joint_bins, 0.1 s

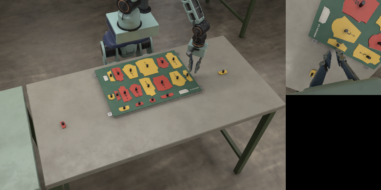R joints -36 32 -3 111 4 36 76, 413 251 55, 0 1 -100, -71 -70 -1, 20. Torso joints 397. Base. Camera 1440 -466 1222, -61 24 -76, 35 94 2

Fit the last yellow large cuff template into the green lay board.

119 136 126 112 130 136 144 53 128 128 128 128
